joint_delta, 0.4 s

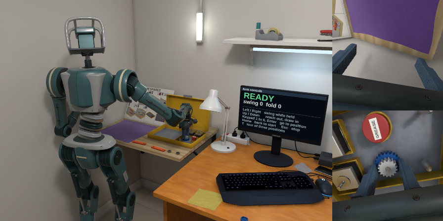R joints 20 47 -20 77 50 -86 -71, 441 -451 30, 0 0 -100, -96 28 0, 40. L joints -2 4 -4 129 7 -92 69, 427 196 146, 56 -11 -82, -71 45 -54, 110. Torso joints 469. Base. Camera -1352 -874 813, 91 28 -31, 29 -96 -2

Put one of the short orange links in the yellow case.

R500515508531512474514499 L500500500500500500500500 B500500500
